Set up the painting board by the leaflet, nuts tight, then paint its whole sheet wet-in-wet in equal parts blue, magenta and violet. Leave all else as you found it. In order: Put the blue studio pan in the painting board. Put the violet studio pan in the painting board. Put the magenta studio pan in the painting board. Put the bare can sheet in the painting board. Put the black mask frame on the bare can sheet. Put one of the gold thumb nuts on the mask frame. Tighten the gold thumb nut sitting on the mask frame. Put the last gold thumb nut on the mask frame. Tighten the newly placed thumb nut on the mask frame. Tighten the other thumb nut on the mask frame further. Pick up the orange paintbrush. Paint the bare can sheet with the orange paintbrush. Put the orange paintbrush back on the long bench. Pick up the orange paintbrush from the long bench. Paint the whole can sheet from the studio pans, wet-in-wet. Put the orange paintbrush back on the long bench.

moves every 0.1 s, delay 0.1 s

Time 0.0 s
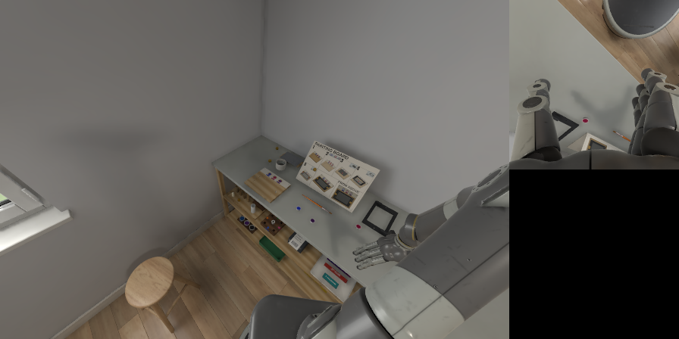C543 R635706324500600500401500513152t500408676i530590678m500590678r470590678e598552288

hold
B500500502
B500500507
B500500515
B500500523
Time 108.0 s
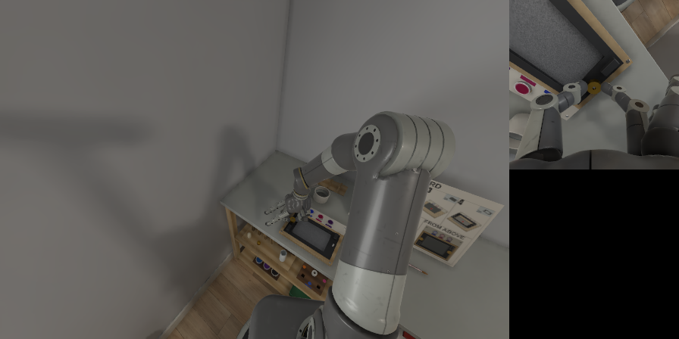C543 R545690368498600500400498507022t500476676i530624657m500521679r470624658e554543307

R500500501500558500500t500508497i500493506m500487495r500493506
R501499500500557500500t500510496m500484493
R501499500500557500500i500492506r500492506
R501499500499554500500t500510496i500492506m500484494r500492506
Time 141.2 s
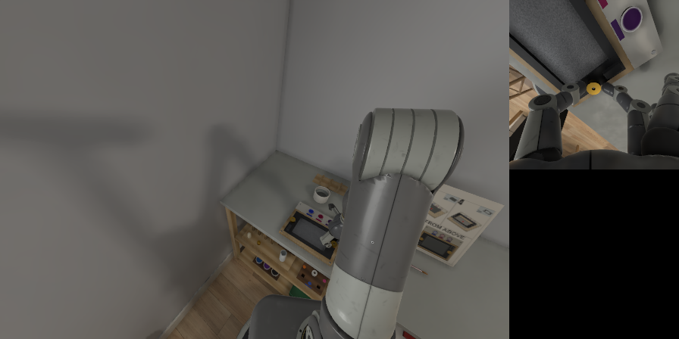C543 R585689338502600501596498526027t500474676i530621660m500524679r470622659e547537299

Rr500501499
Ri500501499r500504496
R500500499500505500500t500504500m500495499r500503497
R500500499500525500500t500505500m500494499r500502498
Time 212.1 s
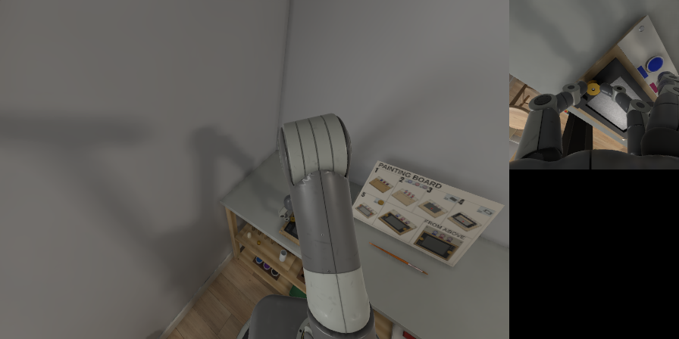C543 R546690369502600501600498508021t500476675i530610668m500520676r470611668e522545309

R500500499500541500500t500509497i500492505m500487496r500492505
R500500500500549500500i500492505r500492505
R500500500500547500500t500511496i500492504m500484494r500491504
R499500500500529500500t500513495m500480492r500494503
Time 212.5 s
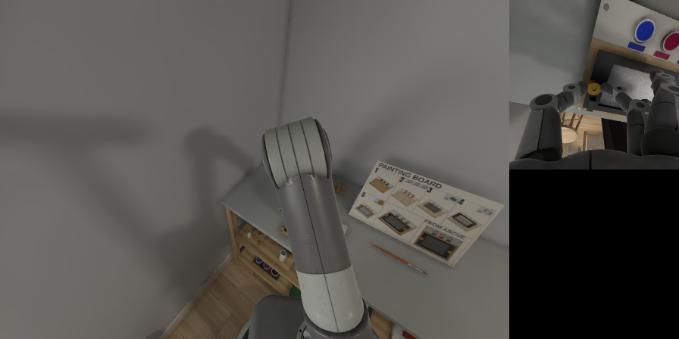C543 R546690369502600499582498443019t500477675i530600674m500520677r470600674e514548309

R498501498t500514495i500495502m500477491r500495502
R497501497500501500500t500515494m500474488
Rt500517493i500497501m500471487
R497500497
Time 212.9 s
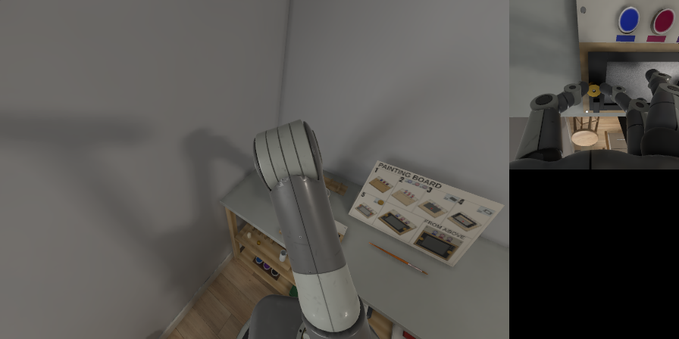C543 R546690369502600500577498436017t500479674i530595676m500519676r470595676e512548310

Rt500513495i500499500m500478491
Rt500504499i500501500m500493498
Rt500499500m500501500
Rt500499500m500501500
R497501498499497501500
R498501499499488500500
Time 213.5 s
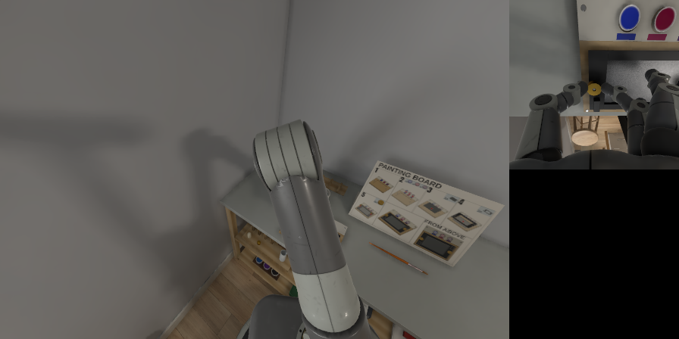C543 R546690369502600499577498436023t500477675i530596676m500523677r470595676e512548310

R500500499500479500500
R500500499500475500500m500497499
R501500500500474500500m500496499
R500499500500475500500
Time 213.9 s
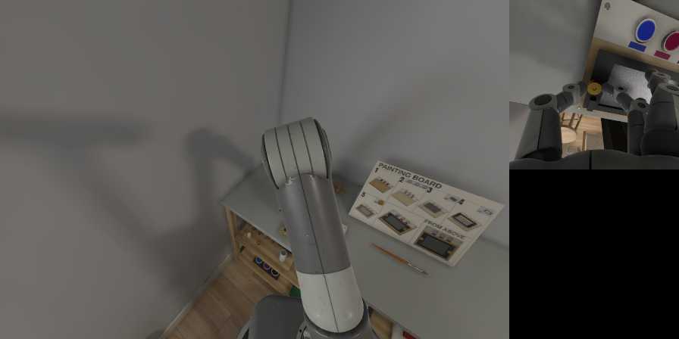C543 R545690368502600499593497463024t500476675i530596676m500523677r470595676e516547309

R500499500500475500500m500497499
R500500500500475500500t500502499m500497499
R500500501500477501500m500497499
R500499500500486501500m500496499
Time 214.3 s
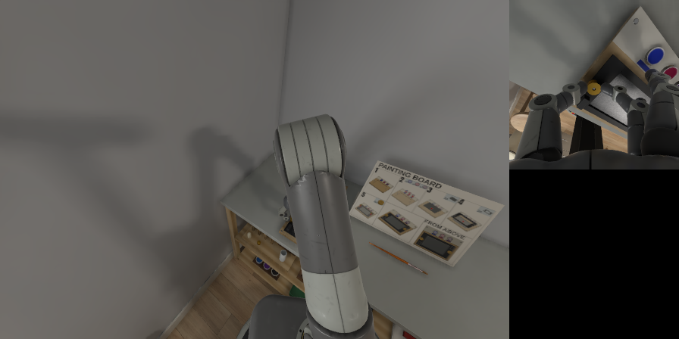C543 R545690368502600500600498505022t500476675i530596676m500522677r470595676e522545309

hold
R500500500
Rt500503499
Rt500501500i500529481r500529481
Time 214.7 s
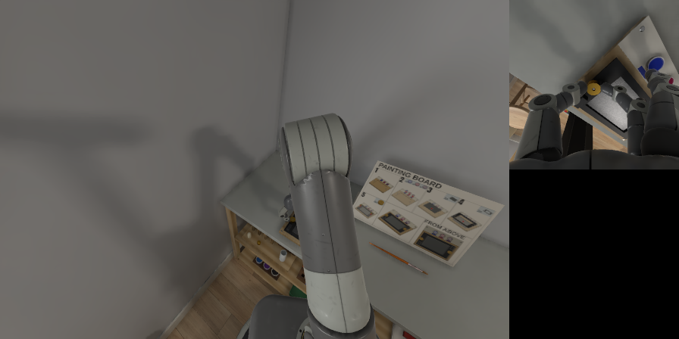C543 R545690369502600500600498509023t500476675i530596676m500522677r470595676e523545309

Rt500506499i500523486m500490497r500524486
Rt500508498i500509495m500487496r500509495
Ri500492505r500492505
R500501499500504500500t500508498i500492506m500487496r500492506
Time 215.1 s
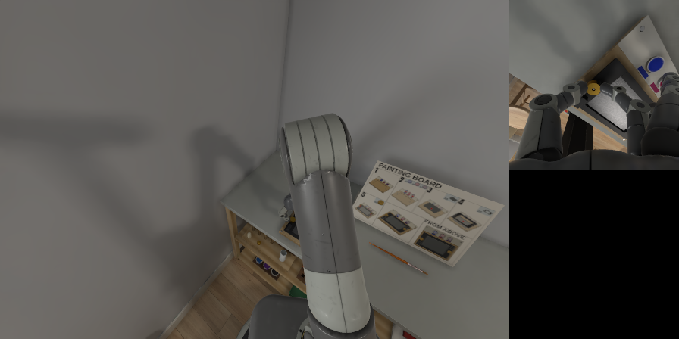C543 R545690369502600500600498508021t500476675i530615665m500521677r470615665e522545309

R500501499500522500500i500492505r500492505
R500500499500540500500t500509497i500492505m500485495r500492505
R500500500500549499500t500511496m500483493
R500500500500548500500t500513495i500494503m500479492r500493504
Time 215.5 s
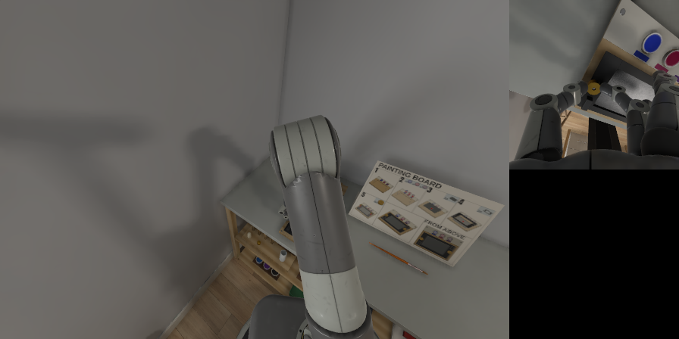C543 R546690368502600500594498467020t500477675i530604672m500520677r470604672e519546309

R499500500500530500500t500516494i500495502m500476490r500495503
Rt500516494i500496502m500473488r500496502
Rt500518493i500495502m500471486
R497500497
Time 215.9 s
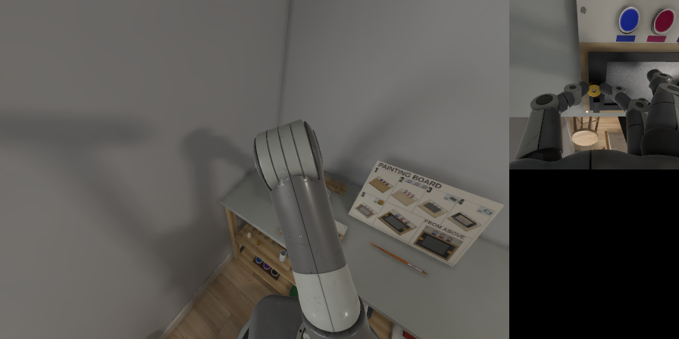C543 R546690369502600499577498436017t500479674i530598675m500520677r470598675e513548310

Rt500513495i500498501m500477491r500499500
Rt500504499i500502499m500492498r500501500
Rt500499500i500503499m500501500r500501500
Rt500498500m500501500
R497501497499497500500
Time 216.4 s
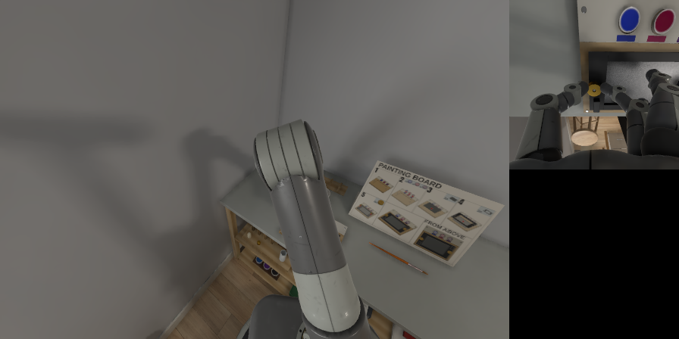C543 R546690369502600499577498436021t500478675i530598675m500522678r470599675e513548310

R499500499500488500500
R500500500500479500500m500498499
R500500500500475500500
R500500500500475500500m500497499
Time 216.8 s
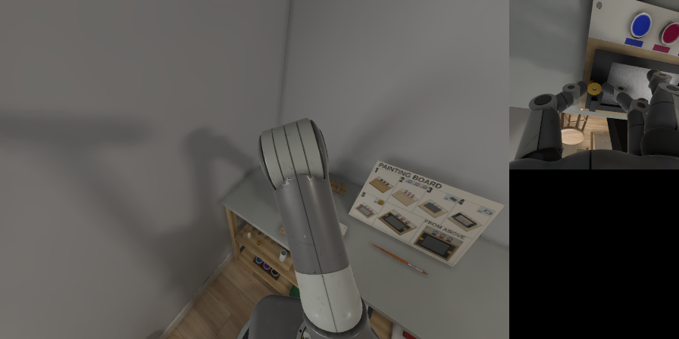C543 R545690369502600499589498454024t500476675i530598675m500523678r470598675e514547310

R500499500500475500500m500497499
R500499500500475501500t500502499
R501500500500475501500
R501500500500477500500m500497499
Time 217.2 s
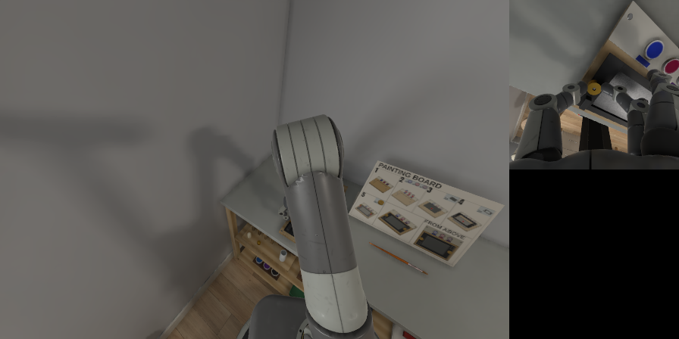C543 R545690368502600500600498491023t500476675i530598675m500522677r470598675e520545309

R500499500500486500500
hold
Rt500503499
hold
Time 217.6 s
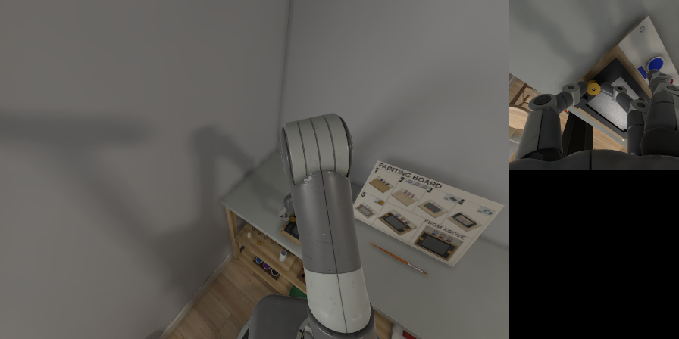C543 R545690369502600501600498509023t500476675i530598675m500522677r470598675e523545309

Rt500501500i500526482r500526482
Rt500505499i500520487m500490497r500520486
R500501500t500507498i500507496m500487496r500507495
Ri500492505r500494504
R500500500500504500500t500508498i500492505m500488496r500492505
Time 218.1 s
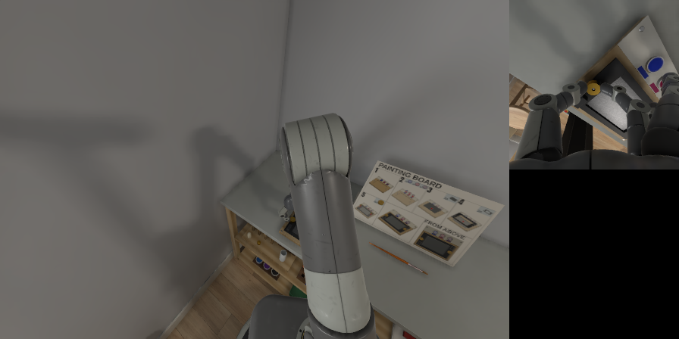C543 R545690369502600501600498509021t500476675i530617663m500521677r470616664e523545309

R500500499500522500500t500510497i500492505m500485495r500492505
R500500499500541500500t500509497i500492505m500486495r500492505
R500500500500549500500i500492505r500492505
R500500500500547500500t500511497i500492504m500483494r500492504
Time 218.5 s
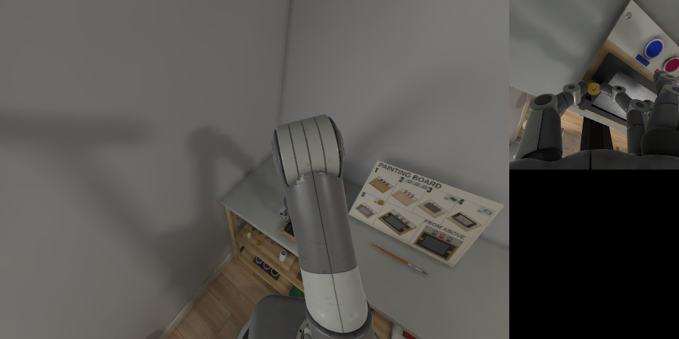C543 R545690368502600500597498476020t500477675i530605671m500520677r470606671e519546309

R499501499500529500500t500513495i500493503m500480492r500493503
R497501498499510500500t500514495m500477491r500495502
R497500497t500515494i500497502m500474489r500497502
Rt500517493i500498501m500471487r500498501
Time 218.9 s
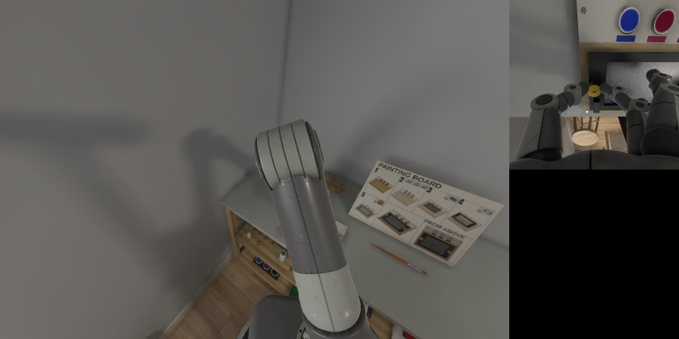C543 R546690369502600499576498435018t500479674i530597675m500520677r470597675e513548310

Rt500513495m500478491
Rt500504499i500500499m500493498r500500499
Rt500499500m500501500r500502499
R497500497500499500500t500498500i500502499m500502500r500502499
R497501497500497500500
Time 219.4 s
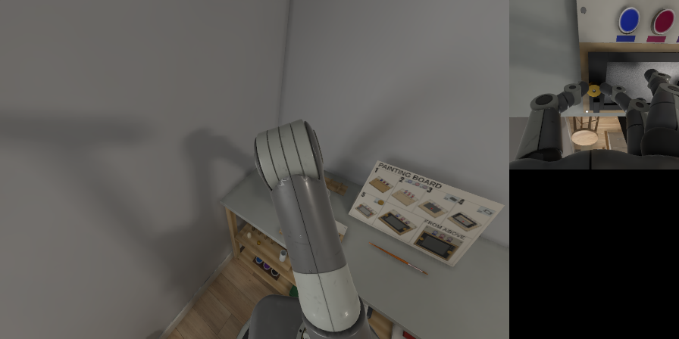C543 R546690369502600499577498436021t500477675i530595675m500522677r470596675e513548310

R498500499500488500500
R500500500500479500500m500498499
R500500500500475500500m500497499
R500500500500475500500m500496499
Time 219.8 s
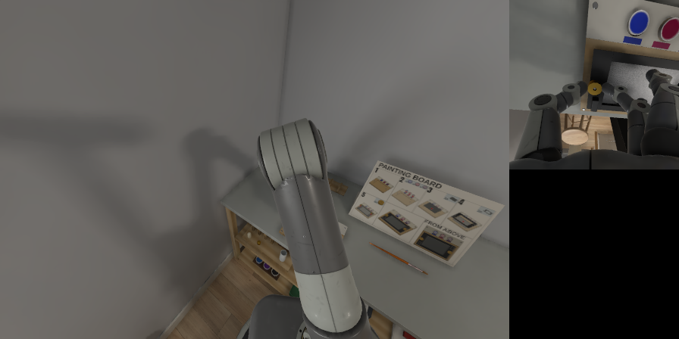C543 R546690369502600499586498450024t500476675i530597675m500524677r470597675e515547309

R500499500500475500500t500502499
R500499500499475500500
R500500500499475500500m500497499
R500500500500477500500m500497499
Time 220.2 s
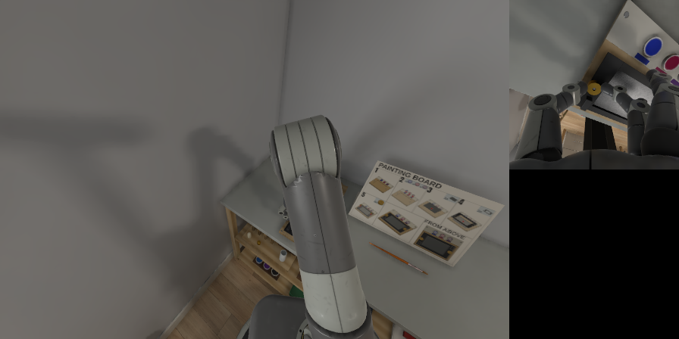C543 R545690369503600500600497491022t500476674i530597675m500522677r470597675e520545309

R501499500500486501500
Rm500496499
R500500500500500500500
Rt500503500
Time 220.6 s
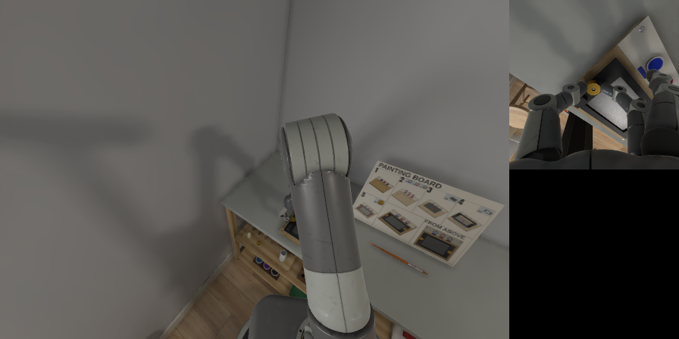C543 R545690369502600500600498509022t500476674i530597675m500521677r470597675e522545309

Rt500500501i500528482r500528482
Rt500505499i500522487m500490497r500522487
R500501499t500507498i500507496m500487496r500507496
Ri500492505r500492505
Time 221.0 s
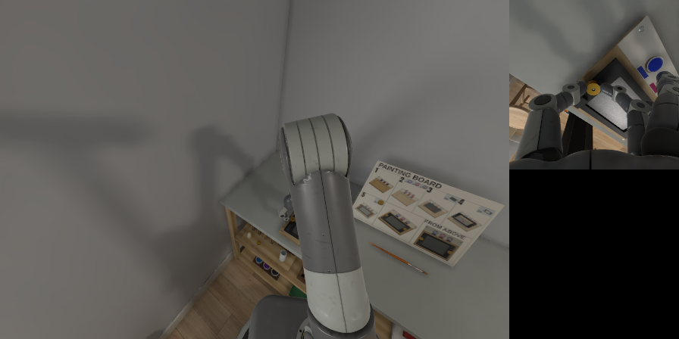C543 R546690369502600500600498508022t500475675i530616664m500521677r470616664e522545309

R500500499500504500500t500508498m500487496
R500500499500522500500t500510497i500492505m500484495r500492505
R500501499500541500500t500513496i500492505m500481493r500492505
R499501500500549500500t500514495i500492505m500478491r500492505
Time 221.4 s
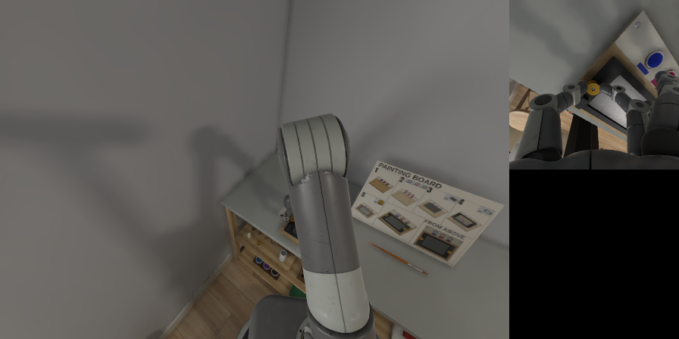C543 R545690368502600500600498494020t500476675i530608669m500520677r470608669e521545309

R499500500500547500500t500516494i500492504m500475489r500492504
R499500500500529500500t500518492i500494503m500472487
R498500498500510500500t500518492i500495502m500471486r500496502
Rt500517493i500496502r500496502
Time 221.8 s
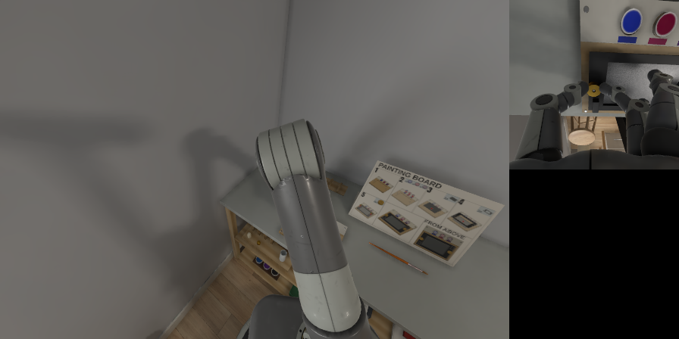C543 R546690369502600499578498437017t500479674i530598675m500519677r470598675e513548310

hold
Rt500513495m500478490r500499500
Rt500504499i500501499m500492498r500501499
Rt500499500i500502499m500501500r500502499
Rt500498500m500501500
